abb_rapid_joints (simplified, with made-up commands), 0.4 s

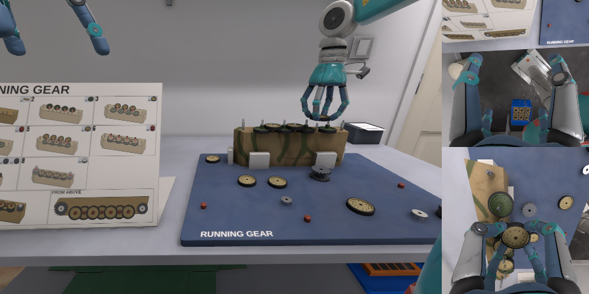R joints 21 115 -38 101 -67 70 87, 321 -596 982, 0 1 -100, -5 100 1, 43, tips 0 -27 123, 28 0 122, 0 29 123, -29 0 123. L joints 110 19 -70 75 -73 97 -10, 415 -51 1112, 0 0 -100, 0 -100 0, 126, tips 0 73 123, 73 0 123, 0 -73 123, -73 0 123. Torso joints 445. Base. Head -43 21. Camera 144 -63 1077, 68 -64 -36, -68 -73 0
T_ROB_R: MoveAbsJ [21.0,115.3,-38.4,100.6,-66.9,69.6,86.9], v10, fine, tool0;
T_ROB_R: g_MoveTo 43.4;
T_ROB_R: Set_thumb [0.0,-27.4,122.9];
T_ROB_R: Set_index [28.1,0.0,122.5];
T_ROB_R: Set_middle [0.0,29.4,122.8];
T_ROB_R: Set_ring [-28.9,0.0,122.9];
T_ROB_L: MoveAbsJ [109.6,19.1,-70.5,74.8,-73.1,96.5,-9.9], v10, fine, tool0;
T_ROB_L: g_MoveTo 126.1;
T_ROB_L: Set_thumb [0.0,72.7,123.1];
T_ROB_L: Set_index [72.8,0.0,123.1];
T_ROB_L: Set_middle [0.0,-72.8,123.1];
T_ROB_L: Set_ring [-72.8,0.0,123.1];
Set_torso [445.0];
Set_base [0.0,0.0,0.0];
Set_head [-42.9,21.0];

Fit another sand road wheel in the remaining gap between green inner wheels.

T_ROB_R: MoveAbsJ [21.6,110.4,-37.1,93.2,-69.7,73.4,83.6], v80, fine, tool0;
T_ROB_R: g_MoveTo 28.5;
T_ROB_R: Set_thumb [0.0,-16.0,118.7];
T_ROB_R: Set_index [15.1,1.0,118.5];
T_ROB_R: Set_middle [1.0,12.4,116.8];
T_ROB_R: Set_ring [-13.9,1.0,117.9];
T_ROB_L: MoveAbsJ [109.6,19.1,-70.5,74.7,-73.1,96.5,-9.9], v10, fine, tool0;
Set_base [-0.1,0.0,0.0];
